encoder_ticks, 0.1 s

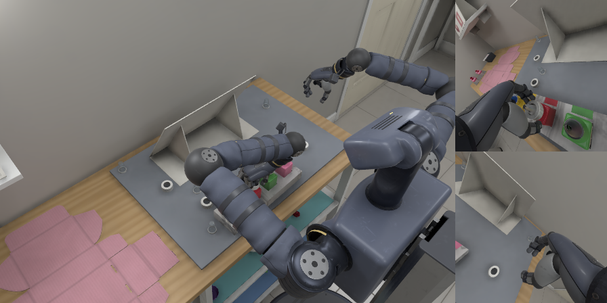R joints 128 80 -111 117 83 -70 34, 490 -351 1112, 1 0 -100, 100 10 1, 40, tips 14 19 124, 24 74 125, 6 74 125, -10 40 66, -21 39 59. L joints 105 7 -105 112 83 -105 153, 424 19 992, 0 -1 -100, -64 -77 1, 45, tips 15 -16 124, 24 -77 125, 6 -77 125, -10 -40 66, -21 -39 59. Torso joints 698. Base. Camera -85 600 1985, 50 -45 -74, -67 -74 1
3500,2956,790,3384,2997,1251,2431,40,14,19,124,24,74,125,6,74,125,-10,40,66,-21,39,59,3246,2123,851,3328,2992,857,3791,45,15,-16,124,24,-77,125,6,-77,125,-10,-40,66,-21,-39,59,698,0,0,2048

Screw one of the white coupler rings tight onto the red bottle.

3500,2956,790,3383,2997,1251,2430,39,15,19,124,24,74,125,6,74,125,-10,40,66,-21,39,60,3246,2123,851,3327,2992,857,3788,43,15,-18,124,24,-75,125,6,-75,125,-10,-40,66,-21,-39,60,698,0,0,2048
